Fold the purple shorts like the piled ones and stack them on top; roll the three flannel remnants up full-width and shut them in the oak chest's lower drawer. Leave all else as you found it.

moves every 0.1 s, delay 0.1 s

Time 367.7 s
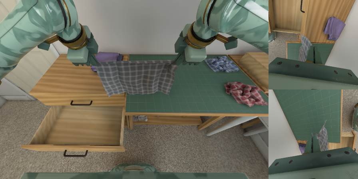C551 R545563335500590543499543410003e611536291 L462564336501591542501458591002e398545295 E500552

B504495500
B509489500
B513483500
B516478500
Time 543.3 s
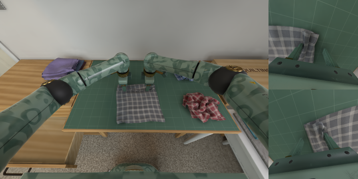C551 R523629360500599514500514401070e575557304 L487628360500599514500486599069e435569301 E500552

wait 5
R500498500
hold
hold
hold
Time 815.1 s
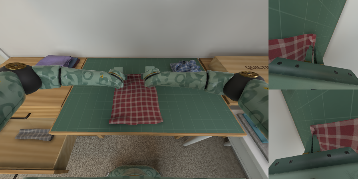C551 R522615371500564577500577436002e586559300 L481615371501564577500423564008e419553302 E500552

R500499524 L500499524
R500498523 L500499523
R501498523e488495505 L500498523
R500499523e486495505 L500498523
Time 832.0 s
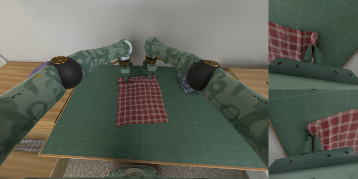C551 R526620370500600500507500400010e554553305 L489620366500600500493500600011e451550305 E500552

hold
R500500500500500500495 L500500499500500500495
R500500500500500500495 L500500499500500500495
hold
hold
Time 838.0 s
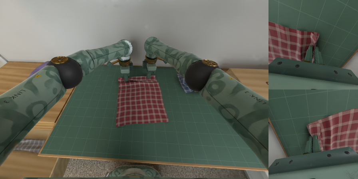C551 R525620370500600500507500400002e553552304 L489620366500600500493500600008e451550306 E500552

R500495501504500500500 L500496500504500500500
R500491500508500500500 L500492499508500500500
R502488498510500501500 L499489498509500501500e473485503
R501488496510500501500e538493500 L499489497510500501500
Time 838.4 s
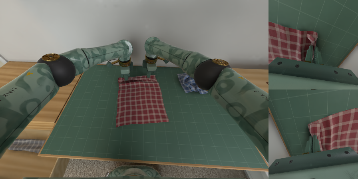C551 R525618370500600507507507401002e561552305 L489618365499600507493493599006e446548306 E500552

R501490496512500501500e536492497 L500490496512500501500
R501491495515500501500 L500492494515500501500
R501492493516500502500 L500492493516500501490
R501492492517500502500 L500493493516500501500
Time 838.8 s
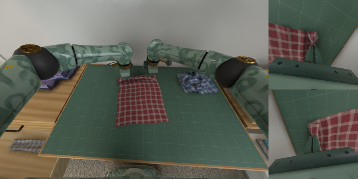C551 R526614369498596526507526404002e576550304 L489614364498596527493473596004e436542307 E500552

R501495491518500501500 L499496492517500501500
R502498490518500501500 L499498490518500501500
R502500489518500501500 L500499489518500502500
R502500489519500501500 L500500490518500502500
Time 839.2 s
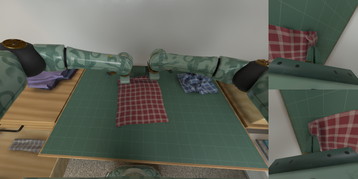C551 R526613365496586550506550414002e588550301 L489612361497586550494450586003e430539306 E500552

R502501490517500501500 L500501490517500502500
R501502491516500501500 L499503491516500501500
R502503492515500500500 L499503492515500501500e503507500
R502505492514500500500 L500504492514499501500
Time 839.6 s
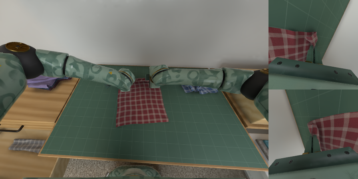C551 R526613361494572569505570428002e595555297 L489613357495572570495430572003e428540306 E500552

R502505494511500500500 L500504493510499501500
R502506495507501500500 L500505494507500501500
R501506496505501500500e500506498 L499505495505500501500
R501506496504500499500 L499505496504500501500
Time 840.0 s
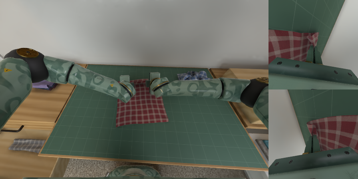C551 R527615358494561579504579439002e597561294 L490615354495561579495421561003e430544306 E500552

R501503498503500499500 L499503498503500501500
hold
hold
hold
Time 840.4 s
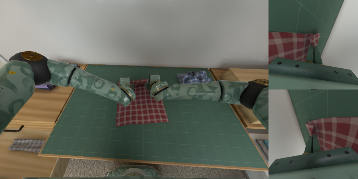C551 R526617357493559581504581441002e597562294 L490616354495558581496419558003e431546306 E500552

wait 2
R501501499 L500500497500499500500
R502501498501500500500 L500501494
R502501497 L500502492501499501500
R501501497501501500500 L499502492
R501501498501501499500 L499501495501500500500
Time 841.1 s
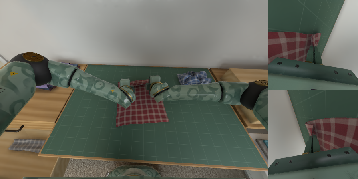C551 R527617356493558581504581442002e598563293 L490616352494558581496419558003e431547306 E500552

hold
hold
hold
R501498502500500500507 L499498501500500501510
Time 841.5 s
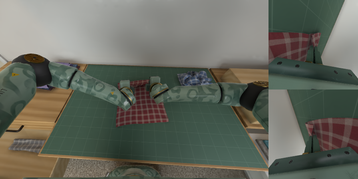C551 R527617356493557582504582443002e597563293 L490617351495557582495418557003e431548306 E500552

R501496503500500500515 L499496502500500501515
R501495503 L499496502
R500496503500500499509 L500498502499499500509
R499495503 L500496503
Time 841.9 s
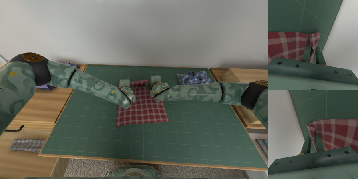C551 R527616357493557582504582443026e598563293 L490615352494556582496417556025e430547306 E500552

R500496502 L499498501
R503496497499500500500 L497497497499500500500
R506496491498500500500 L495496491498500500500e495493500
R508496488498500500500 L494496487498500500500
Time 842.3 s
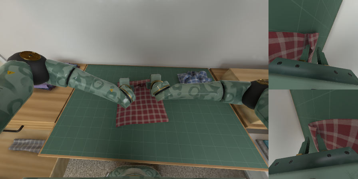C551 R528615357494558581505581442026e598562293 L489614351494558581496418558026e430546306 E500552

R507497489497500500503 L494497488497500500503
R505495494492501499500 L496495492492500500500
R502492497487501499504 L499492497487500499500
R500491499484500499500 L500491499484500498500
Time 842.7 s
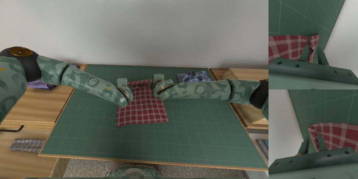C551 R530613353495565576505576435030e601560292 L487612347494565576496424565029e427543306 E500552

R499491499484500499500 L500491499484500499503
R499490499484500499500e495478508 L500490499484500499500
R499491499484500499503 L501491499484500499500
R498495503483500499500 L501494504483500498500
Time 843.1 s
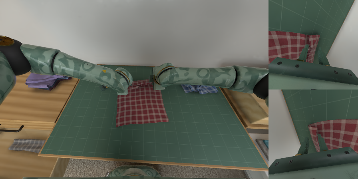C551 R530609353496581559506559420033e600552295 L487609347495581559494441580032e424536305 E500552

R496499507482500499500 L502499508483500498503
R495501510482500499500 L503501511483500499500
R495501510482500499503 L503502511482500499500
R495501509482500499500 L503501511482500499500
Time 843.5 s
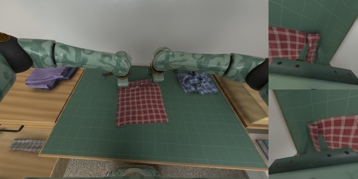C551 R529609356497593537507537407036e594546299 L488608350497593537494463593035e425534305 E500552

R494500509482500499500 L503500511483500498503
R494500509483500499500 L503500510483500498500
R495500509484500499500 L503500509484500499500
R497500505490500499500 L502500505490500499500
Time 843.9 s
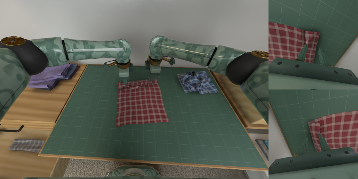C551 R527610360499599512507512401036e582545304 L489609355499599511493489599038e431537307 E500552

R499500501496500500500
R501499499
hold
hold
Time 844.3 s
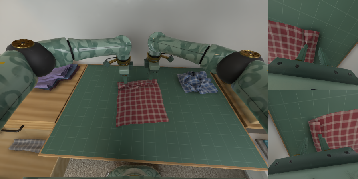C551 R526610361499600505508505400036e575546305 L490609356500600506493494600038e435539307 E500552

hold
R500503494499500499500 L499503495498500500497
R500508488497500499497 L499507489497500500500
R500510485496500500500 L499510486496500500500
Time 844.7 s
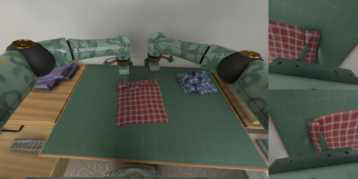C551 R526611360500600504507504400036e575546305 L489610355500600504493496600035e435539307 E500552

R501510486497500500500 L499510487497500500500
R501511491498500500500 L500511492498500500500
R500513496 L500513496
R499513499 L500514499500500500497
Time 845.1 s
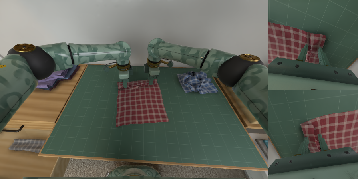C551 R526616355500600500508500400033e577548304 L489615351500600500493500600035e434542307 E500552

R500512500 L500512500500500500497
R501508500 L500507499
L500503499
hold
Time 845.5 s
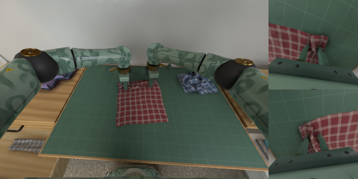C551 R526620355500600500508500400033e576551304 L489619350500600500493500600032e435545307 E500552

hold
R500499499
hold
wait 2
R500499502500500500493 L500499501500500500494
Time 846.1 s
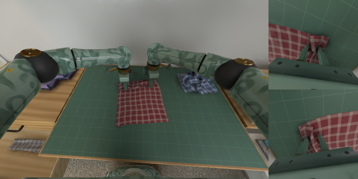C551 R526620355500600500508500400033e576551304 L489619350500600500493500600032e435545306 E500552

R499499503500500500486 L500499503500500500487
R499500504 L500499504
R499500503500500500490 L500499504500500500491
R500499503500500500490 L500499504500500500491
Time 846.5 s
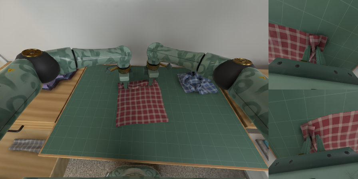C551 R526620357500600500508500400019e575551304 L489619351500600500493500600019e435545307 E500552

R500499503500500500495 L500500504500500500495
R500500504 L499500504500500500495
R499500504 L499501503
R499501503
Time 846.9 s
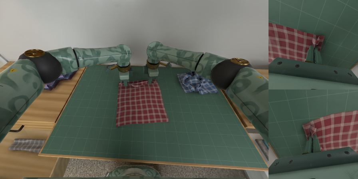C551 R526619358500600500508500400003e573551305 L489619354500600500493500600004e437546307 E500552

L500502501
R500502500501500500490
hold
hold
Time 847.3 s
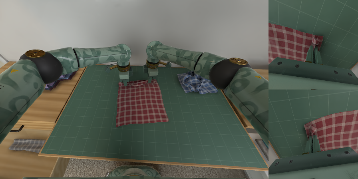C551 R526619359500600500507500400003e573551305 L489619354500600500493500600004e437546307 E500552

R500496501507500500500 L500495501508500501500e492489501
R501490503514500501500e524490498 L500489503515500501500
R501486502517500501500 L499485503518500501500
R501484502518500501500 L499485502518500501500
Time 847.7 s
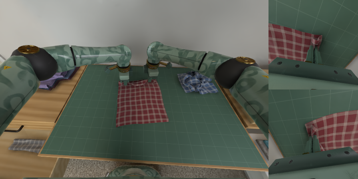C551 R526617360499599510507510401002e578549304 L489617354499599510493490599003e434542306 E500552

R500488502518500501500 L499488501517500501500
R500492502518500502500 L499492501517500502500
R500493502518500502500 L500493501518500502500
R501493501518500501500 L500493501518500501500
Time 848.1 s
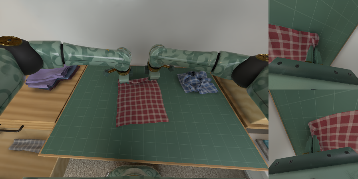C551 R526613361498594535507535407002e587547302 L488612356497594535493465593003e429537306 E500552

R501493501518500501500 L499493501518500501500
R500493501518500501500 L499494501517500502500
R500493502518500501500 L500494501518500502500
R501493501517500501500 L500493501517500501500
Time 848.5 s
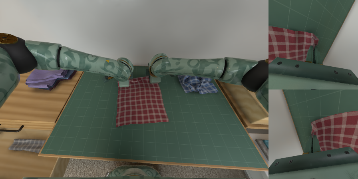C551 R526610362496581558506558419002e593549299 L488609357495581558494442581003e427535306 E500552

R500495500511500501500 L500495500510500501500e503499501
hold
L500499500501500500500
hold
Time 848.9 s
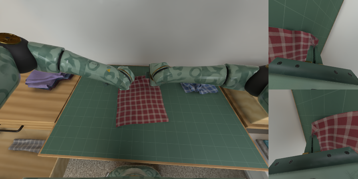C551 R526608362495571570505571429002e595551298 L488607357495571570495430571003e428535306 E500552

hold
L500500499
R500502501498500500500 L499502501497500500500
R500507505492500499500 L499507505492500500500
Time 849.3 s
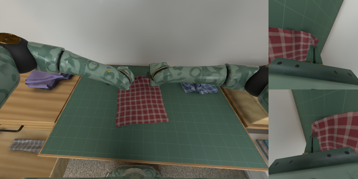C551 R526608362495571570505570429002e595551298 L489607357495571571495429570003e428535306 E500552

R500510509487500499500 L499510509487500499500
R499512510485500499500 L500512510484500499500
R499512509484500499500 L500512510484500499500
R499511508484500499500e480494508 L500512509484500499500
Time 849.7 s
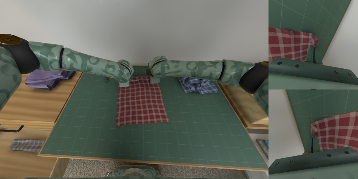C551 R526612365496581558506558419002e591550300 L488611360495581558494442581003e429536306 E500552

R499509507485500499513 L500509508486500498512
R500504505489500499500 L501503505490500498500
R500500502493500500519 L500500502493500499525
R500497501495500500500 L500497501494500500500
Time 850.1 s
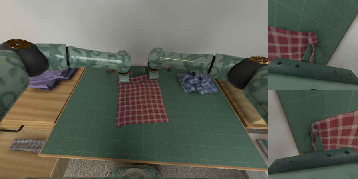C551 R526616368497592540507540409015e584548303 L488615363497591540493459591015e432539306 E500552

R500494499494500500505 L500494499494500500505
R500485494494500500500 L500485495495500500500
R500477490494500499505 L500477491495500500505
R501473488494500499500 L501473489494500499500
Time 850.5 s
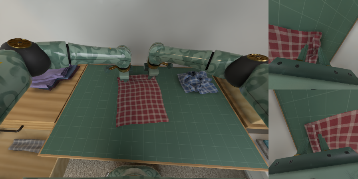C551 R526613368497595532507532406035e582547303 L488612363498595532493468594036e432538306 E500552

R500478490495500500500 L501478490495500499500
R501488495497500500500 L501488495497500500500
L500496498
hold
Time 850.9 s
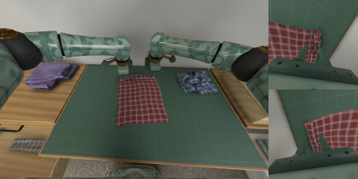C551 R526605364498597526507526404040e583542304 L489604360498596526493474596041e431533306 E500552

hold
R501501480498500500500 L500502481498499500500
R503503462496501500500 L502504463496498500500e489490497
R506503453495501499500 L502504454495498499500e489489497
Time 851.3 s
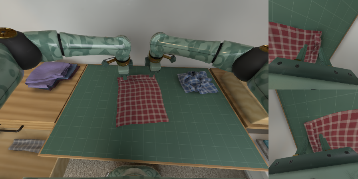C551 R526605361498597525507525403040e584541303 L489604357498597525493475597041e430532306 E500552

R505503452495501499500 L502503454494498499500
R505504453494501500500 L502504455494498499500
R505505453494501500500 L502504454494498500500
R505504453494500500500 L502504454494498500500
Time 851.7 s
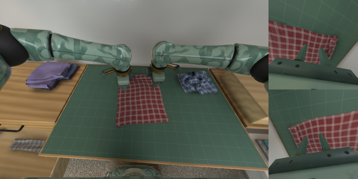C551 R528607342499598518506518402040e593540300 L490606339499598518490482598041e426529305 E500552

R505504452494500499500 L502504454494498499500
R504504452494501499500 L502504454494498499500
R504504453494501500500 L502504454494499499500
R504504453494501500500 L503504454494499500500
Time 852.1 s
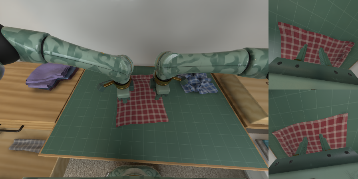C551 R530608323499599511505511401040e599538297 L490608320499599511487489599041e424527305 E500552

R505504453494501500500 L503504455494498500500
R505504453494501499500 L502504455495498500500
R504503456495501499500 L501503458495498499500
R503502471 L501501473
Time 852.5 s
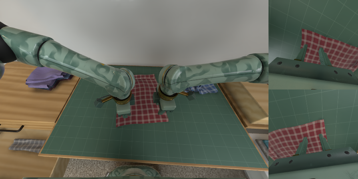C551 R532610304500600503504503400040e603538295 L491610301499600503485497599041e425526305 E500552

R501500489498500500500 L501500490498500500500
L500500498
L500500500
hold
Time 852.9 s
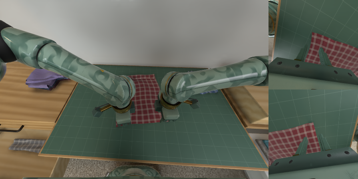C551 R533610297500600500504500400040e604538295 L492610294500600500484500599041e426526305 E500552

hold
R500500499
L501500500
hold
hold
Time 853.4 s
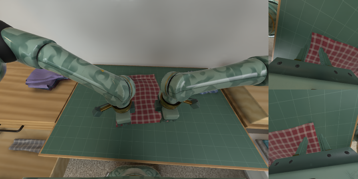C551 R533610297500600500504500400040e604538295 L492610294500600500484500599041e426526305 E500552

hold
R499506501 L498506500
R498512501500499500500 L497512500
R498515502 L497515500
